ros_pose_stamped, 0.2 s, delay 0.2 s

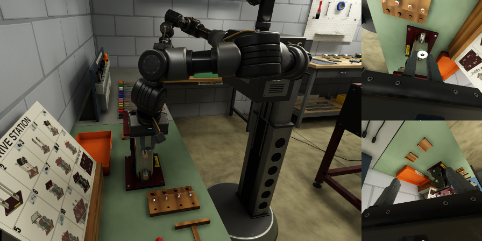R 454 -333 1122, 25 40 -88, -85 53 0, 100. L 605 334 1006, 0 -34 -94, 100 0 0, 21. Camera 667 950 1394, -24 -87 -43, -97 24 4
right_pose: {position: {x: 0.4539, y: -0.3328, z: 1.1225}, orientation: {x: -0.468, y: 0.849, z: 0.118, w: 0.213}}
right_gripper: {position: 0.0996}
left_pose: {position: {x: 0.6051, y: 0.3336, z: 1.0057}, orientation: {x: 0.697, y: 0.695, z: -0.123, w: 0.125}}
left_gripper: {position: 0.0209}

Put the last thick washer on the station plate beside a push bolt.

right_pose: {position: {x: 0.4545, y: -0.3333, z: 1.1224}, orientation: {x: -0.468, y: 0.850, z: 0.118, w: 0.213}}
left_pose: {position: {x: 0.6373, y: 0.2342, z: 1.0606}, orientation: {x: 0.698, y: 0.695, z: -0.124, w: 0.123}}
left_gripper: {position: 0.0098}
